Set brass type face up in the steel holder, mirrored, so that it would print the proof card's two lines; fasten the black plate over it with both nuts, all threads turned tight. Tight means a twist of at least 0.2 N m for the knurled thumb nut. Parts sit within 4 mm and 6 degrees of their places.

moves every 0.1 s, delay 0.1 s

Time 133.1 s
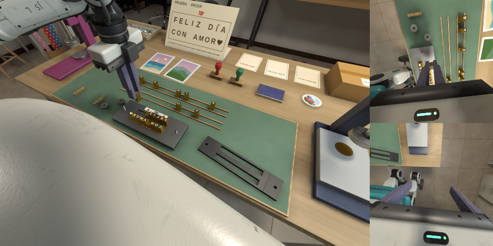C553 R599544226500600500582500443128e611511161 L463590338500600501547499588013e393538317 E535553

L506514488
L502516496
L500514500
L500509501
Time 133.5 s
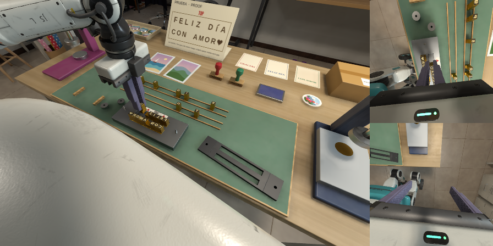C553 R599544226500600500582500443128e611511161 L465595334500600500547500588013e392538317 E535553

L500504500
hold
L500500500
hold
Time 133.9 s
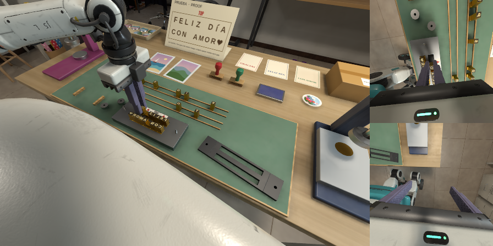C553 R599544226500600500582500443128e611511161 L465598334500600500547500588013e392538316 E535553

hold
L500503499
L500505499
L500504501
L501502502
L501504501
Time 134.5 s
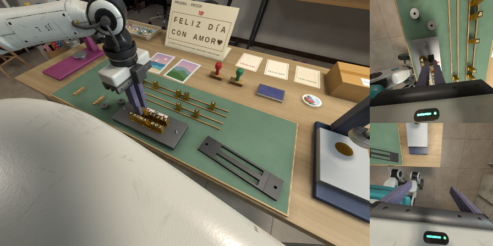C553 R599544226500600500582500443128e611511161 L465599334500600500547500588013e392538316 E535553

L501504499
L501504498
L501504498
L501502499
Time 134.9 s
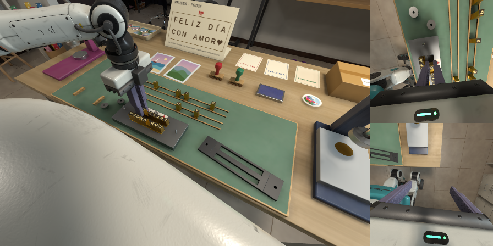C553 R599544226500600500582500443128e611511161 L465601334500600500547500588013e392539317 E535553

hold
hold
L500500499500500500510
L500500499500500500506
hold
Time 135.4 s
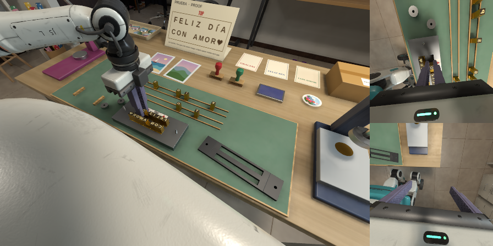C553 R599544226500600500582500443128e611511161 L465601334500600501547500588013e392539317 E535553

hold
L500495500
L500485501
L507481505500500500511
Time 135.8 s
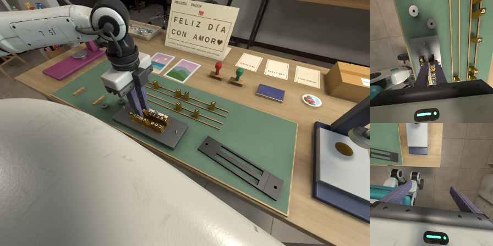C553 R599544226500600500582500443128e611511161 L465601334500600500547500588019e392538317 E535553

L520484513
L532490521
L539496526e538489528
L543499529e540488526
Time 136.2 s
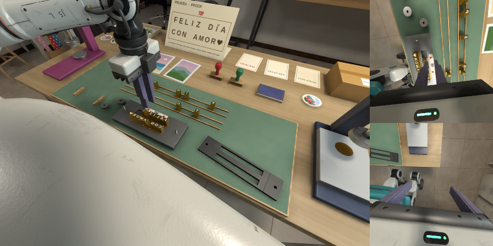C553 R599544226500600500582500443128e611511161 L476594340500600500547500588023e405535327 E535553

L544500530
L541501527
L536502524
L528505519
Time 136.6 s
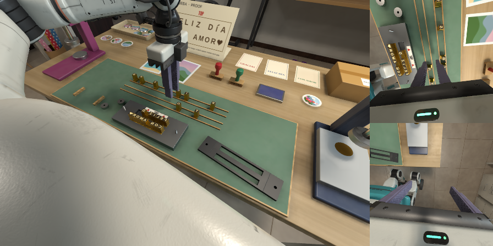C553 R599544226500600500582500443128e611511161 L492594351499600499547501588030e419532335 E535553

L518509513
L509508507
hold
hold
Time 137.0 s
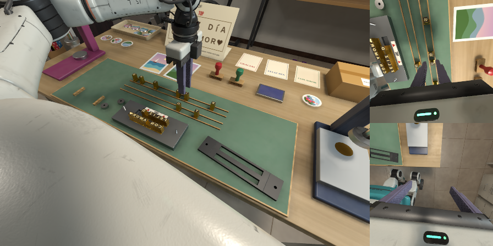C553 R599544226500600500582500443128e611511161 L500596357499600500547501588030e428533338 E535553

hold
L500508500
L500516500
L499518500
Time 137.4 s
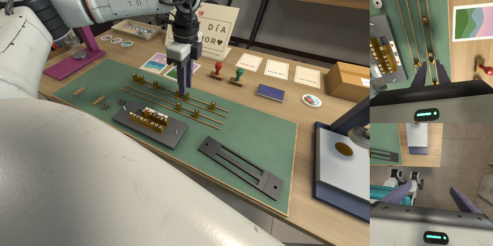C553 R599544226500600500582500443128e611511161 L501598357500600500547500588030e428533338 E535553

L500514501
L500508500
hold
hold
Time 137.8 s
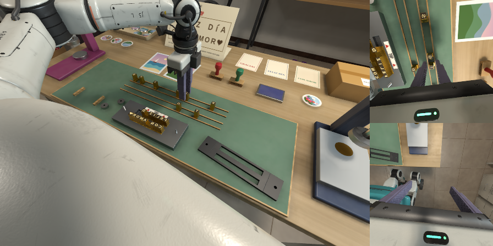C553 R599544226500600500582500443128e611511161 L500604357500600500547500588030e428535338 E535553

L500500500500500500477
hold
hold
hold
hold
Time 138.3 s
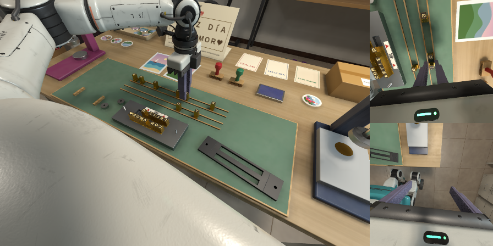C553 R599544226500600500582500443128e611511161 L500604357500600500547500588014e428536338 E535553

hold
L500499500
L500494500
L500486500
L500479500
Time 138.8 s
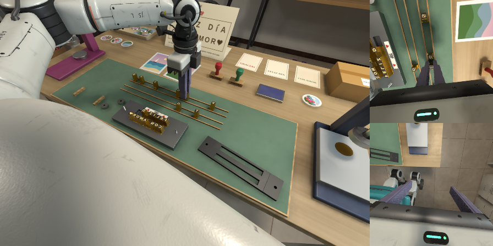C553 R599544226500600500582500443128e611511161 L500603357500600500547500588013e428535338 E535553

L499474499
L489475495
L478479489
L467487482
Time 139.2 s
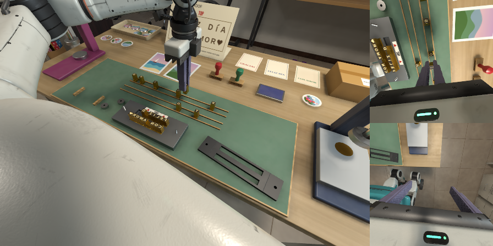C553 R599544226500600500582500443128e611511161 L497592356500600500547500588013e423532336 E535553

L459494477
L456499475e457504479
L455500476e457503475
L457500476e459507473
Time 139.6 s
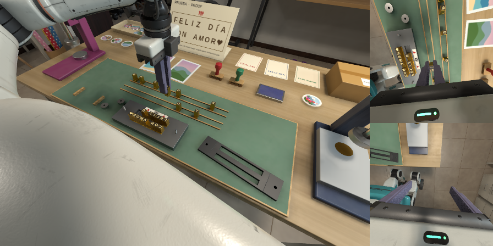C553 R599544226500600500582500443128e611511161 L482589347500600501547499588013e409533330 E535553

L460502477
L467505482
L475509487
L487514493
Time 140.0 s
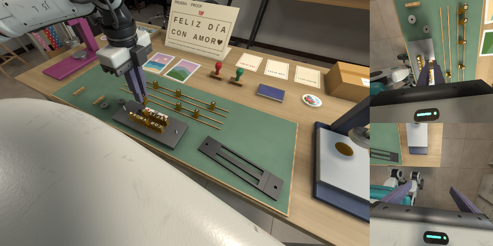C553 R599544226500600500582500443128e611511161 L464591337500600501547499588013e392537316 E535553

L496517498
L500514500
L500509500
hold
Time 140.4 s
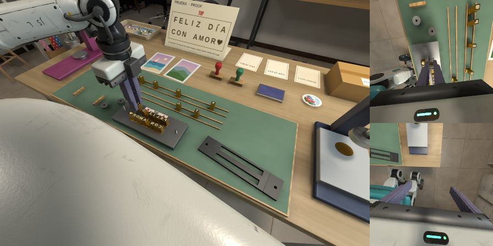C553 R599544226500600500582500443128e611511161 L462597336500600500547500588013e390539314 E535553

L500501500
hold
hold
L500503499
L501505499
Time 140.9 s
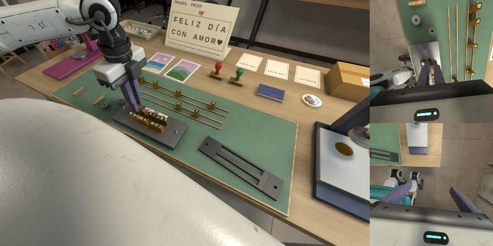C553 R599544226500600500582500443128e611511161 L462598336500600500547500588013e390539314 E535553

L501504500
L502502502
L501503501
L501504500
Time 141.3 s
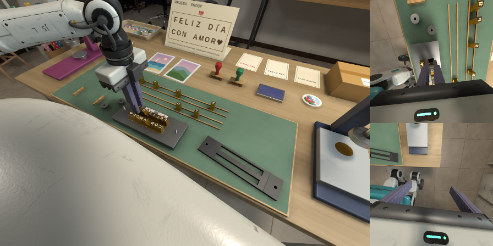C553 R599544226500600500582500443128e611511161 L462599336500600500547500588013e390539315 E535553

L501505499
L502504498
hold
hold
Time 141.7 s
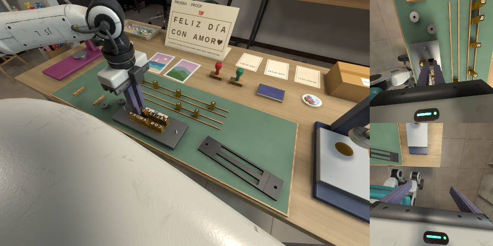C553 R599544226500600500582500443128e611511161 L462601336500600500547500589013e391539315 E535553

L501500499500500499510
L501500499500500499506
hold
hold
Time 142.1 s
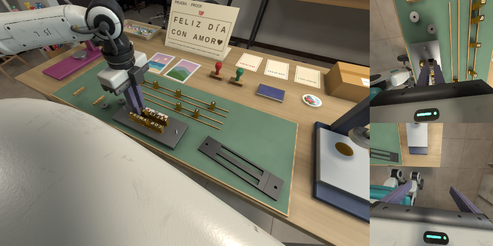C553 R599544226500600500582500443128e611511161 L463601336500600501546499589015e390539315 E535553

L500498500
L499490500
L502481500500498500511
L514482502500486500500
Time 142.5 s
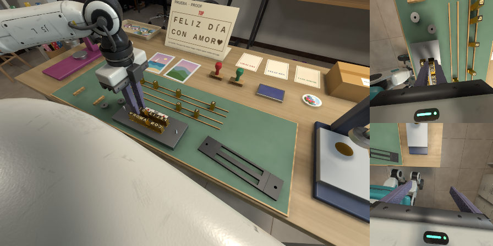C553 R599544226500600500582500443128e611511161 L463598335501600501546499589019e390539314 E535553

L526487503499473500500
L531494504499465501500
L532498504500460500500e528490522
L531500504501458500500e526491519
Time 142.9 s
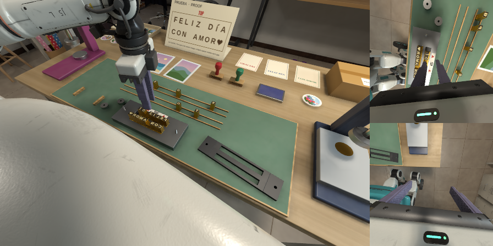C553 R599544226500600500582500443128e611511161 L475594337500600500498500600030e402535325 E535553

L529500504501458500500e524491516
L527500503500459499500
L526499503500459499500
L525500503500458500500
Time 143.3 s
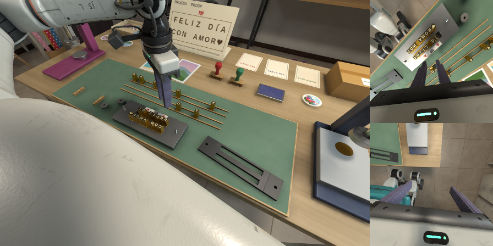C553 R598544226500600500582500443128e611511161 L487593338500600500439500580030e413532332 E535553

L524501503500458500500
L524500503501458500500
L524500503501458500500
L525500503500459499500e522492506
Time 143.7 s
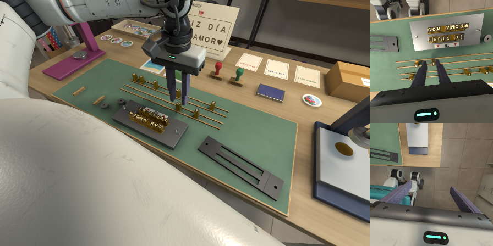C553 R599544226500600500582500443128e611511161 L498593340499600500404499528030e424530336 E535553

L525500503500459499500e521492505
L525499503501458500500
L526500503501458500500
L528501503500458500500
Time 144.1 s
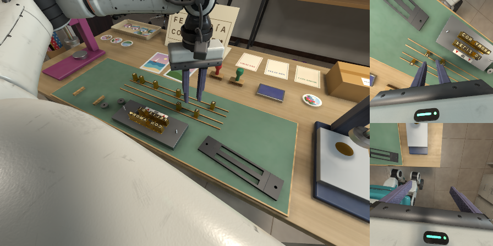C553 R599543226500600500582500443128e611511161 L509593341499600500406500466030e435527338 E535553

L530501504500459499500
L532501504501461499500
L531503504501465500500
L523506503500474500500
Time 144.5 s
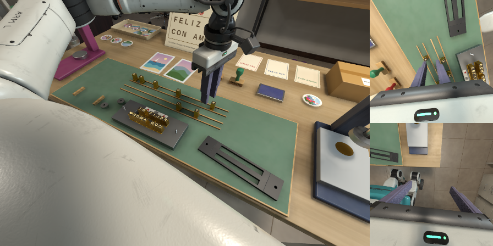C553 R599543226500600500582500443128e611511161 L521594343500600500436500423030e445526339 E535553

L514508502500484500500
L506506501500493499500
hold
hold
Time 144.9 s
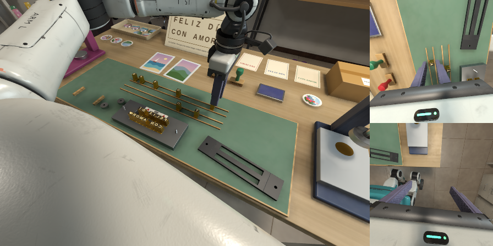C553 R599543226500600500582500443128e611511161 L527596343500600500453499412030e452527339 E535553

L500499500501500500500
hold
L500500499500500500500
L499502500
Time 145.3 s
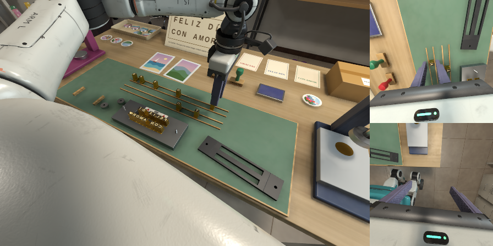C553 R599543226500600500582500443128e611511161 L527596343500600500453500412030e452527340 E535553

L500508500
L500515500
L501517500
L500515500500500500478
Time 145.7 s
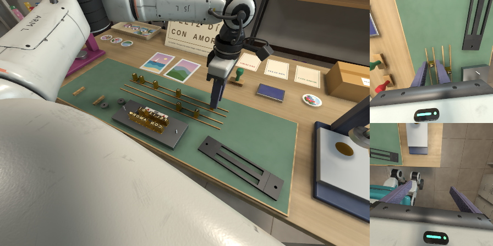C553 R599543226500600500582500443128e611511161 L527601343500600500453500412030e452529340 E535553

L500508500
hold
hold
hold
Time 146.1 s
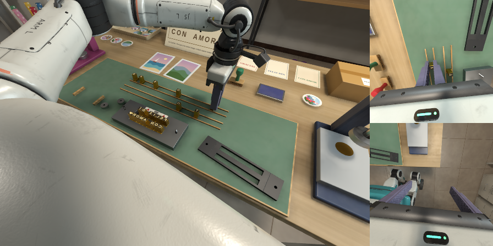C553 R599543226500600500582500443128e611511161 L527604343500600500453500412014e452530340 E535553

hold
L500499500500500500495
L500494500
L501486500e500491499
L501479500e500486498
L498474500500502500500e498487498
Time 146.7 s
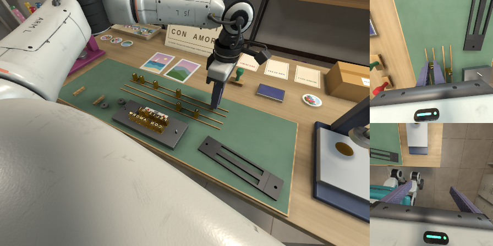C553 R599543226500600500582500443128e611511161 L527600343500600500453500412013e452527340 E535553

L487475499500514500500
L475478498500528500500
L467487497500538501500
L465495497500542501500
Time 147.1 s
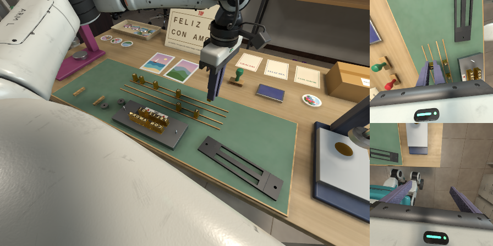C553 R598544226500600500582500443128e611511161 L521591343501600500435501424013e446525339 E535553

L466499497499544501500
L467500497499544501500
L470500498500544500500
L471500498500544500500e472504493
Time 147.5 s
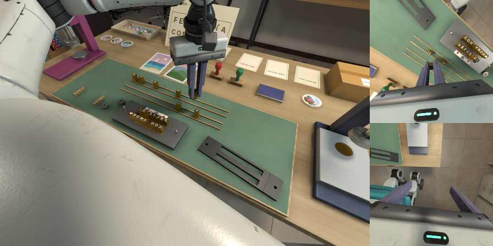C553 R599544226500600500582500443128e611511161 L506589342500600500402500479013e432527338 E535553

L471500498500545501500e473503492
L472500498500545501500e473504491
L473500498499544500500
L472500497499544500500
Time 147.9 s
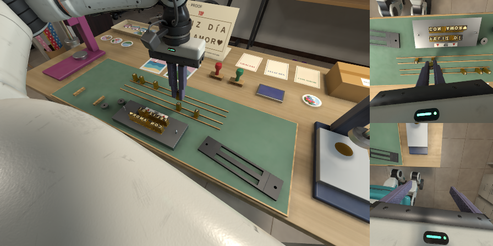C553 R599544226500600500582500443128e611511161 L492589341500600500414500552013e416530333 E535553

L471500497500544501500
L471500498500545501500
L470500498500545500500
L468500498500544500500
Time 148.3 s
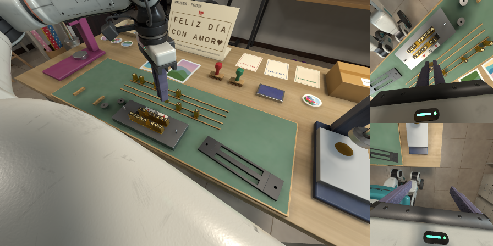C553 R599544226500600500582500443128e611511161 L481589339500600500458500591013e408533329 E535553

L465500497500544501500
L463501497500543501500
L466505497499536500500
L472509497499528501500
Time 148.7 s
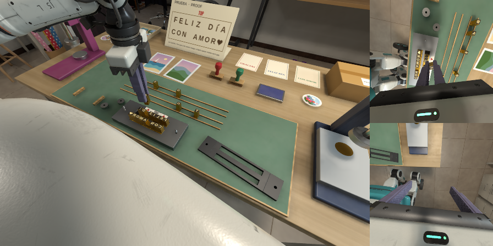C553 R599544226500600500582500443128e611511161 L466589338500600501522499598013e395537319 E535553

L484513499500516501500
L495516500
L500514500
L501510500
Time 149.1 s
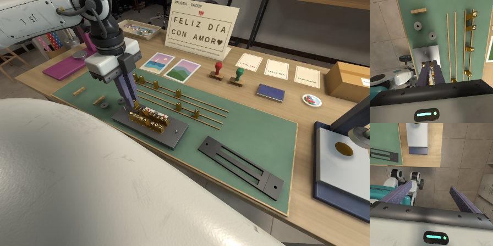C553 R599544226500600500582500443128e611511161 L459595338500600500547500588013e389539312 E535553

hold
L500501500
hold
hold
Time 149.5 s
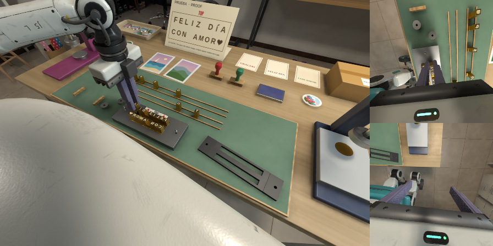C553 R599544226500600500582500443128e611511161 L459598338500600500547500588013e389539312 E535553

L501500498
L501501497
L501503498
L501504499
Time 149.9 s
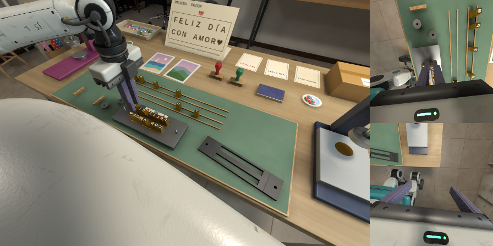C553 R599544226500600500582500443128e611511161 L459598337500600500547500588013e388539312 E535553

L501503501
L501502503
L501503502
L500505500
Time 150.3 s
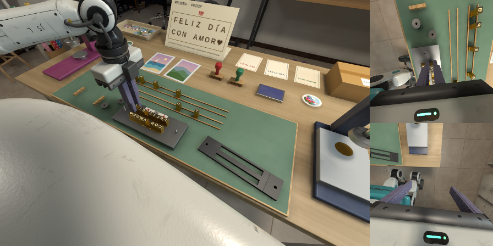C553 R599544226500600500582500443128e611511161 L459600338500600500547500588013e389539313 E535553

L499505499
L499504500
hold
L500501500
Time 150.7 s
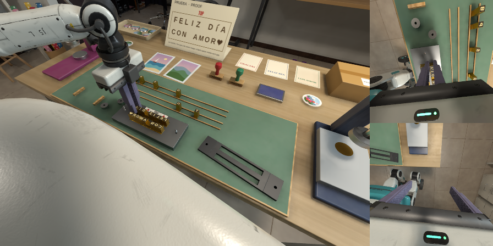C553 R599544226500600500582500443128e611511161 L459601337500600500547500588013e388540312 E535553

hold
hold
L500500499500500500510
L500500499500500500506
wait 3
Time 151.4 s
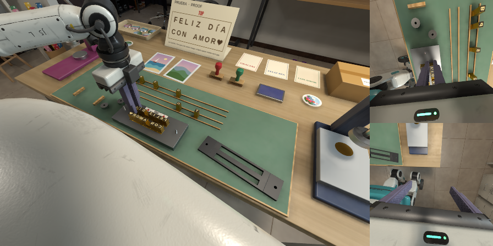C553 R599544226500600500582500443128e611511161 L459601337500600500547500588019e388540312 E535553

hold
L500498501
L500490501
L502481499500500500540
L514482491500501500540
